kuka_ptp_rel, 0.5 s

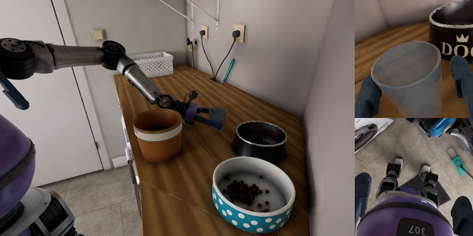R joints 110 2 -81 90 -70 99 -89, 371 64 276, 0 0 -100, 0 -100 0, 100. L joints 51 80 -84 88 -34 -33 -50, 568 626 40, 91 33 -24, 35 -94 1, 88. Torso joints 292. Camera 791 -15 398, -48 75 -46, 86 51 -6

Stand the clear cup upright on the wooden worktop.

L: PTP_REL {A1 -0.95, A2 9.75, A3 0.40, A4 14.28, A5 3.53, A6 -4.22, A7 -3.24}
